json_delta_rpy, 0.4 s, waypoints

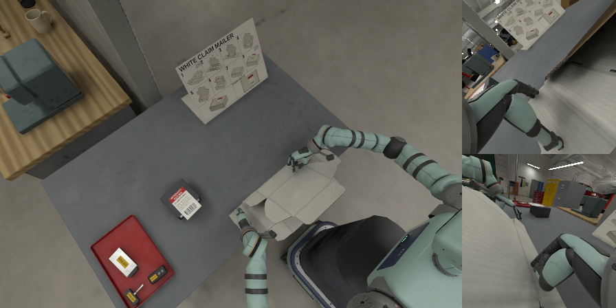R 532 -4 850, -34 44 -83, 69 71 10, 0, tips 17 37 68, 15 39 104, 5 37 62. L 516 291 813, 2 -13 -99, -98 17 -4, 81, tips 13 11 102, 18 -89 104, 3 -91 105. Base. Camera 462 416 1887, 27 -24 -93, -65 -76 0

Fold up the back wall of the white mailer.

{"right": {"position": {"x": -1.5, "y": 1.5, "z": -11.6}, "rotation": {"roll": -0.7, "pitch": 0.1, "yaw": 0.2}, "index": {"index_x": -0.4, "index_y": 1.2, "index_z": 0.6}, "middle": {"middle_x": 0.0, "middle_y": 0.0, "middle_z": -0.1}}, "left": {"position": {"x": 0.2, "y": -0.3, "z": -18.0}, "rotation": {"roll": -0.6, "pitch": 1.2, "yaw": 0.3}, "grip": 0.91, "thumb": {"thumb_x": 1.9, "thumb_y": -5.5, "thumb_z": 1.1}, "index": {"index_x": 0.0, "index_y": 0.1, "index_z": 0.1}, "middle": {"middle_x": -1.9, "middle_y": 6.1, "middle_z": 2.1}}, "base": {"forward": -0.3, "left": -0.7, "turn_left": 0.0}}
